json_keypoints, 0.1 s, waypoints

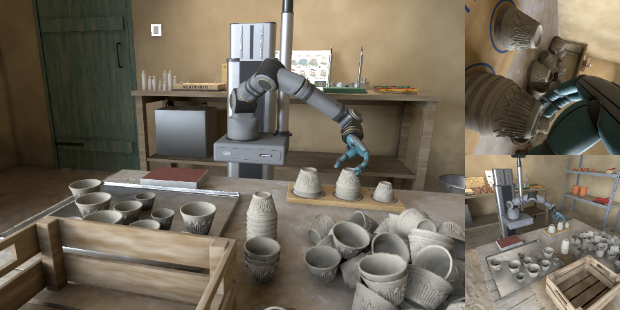R 413 387 103, 60 -53 -59, 67 74 2, 58, tips 12 1 105, 18 74 106, 3 71 106. Base. Camera 1384 247 379, -95 -21 -25, -22 98 0
{"arm": {"points": [340.3, 450.8, 173.9, 386.5, 358.1, 101.7, 439.2, 416.0, 103.6], "thumb": [11.9, 1.5, 104.5], "index": [17.9, 73.8, 105.5], "middle": [3.2, 71.1, 105.8]}, "base": [0.0, 0.0, 0.000]}

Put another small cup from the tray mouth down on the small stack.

{"arm": {"points": [424.3, 332.5, 266.9, 398.5, 266.8, 160.7, 482.2, 286.0, 163.3], "thumb": [13.0, 0.5, 104.5], "index": [17.8, 78.7, 105.4], "middle": [3.3, 78.6, 105.7]}, "base": [0.4, -0.8, 0.001]}
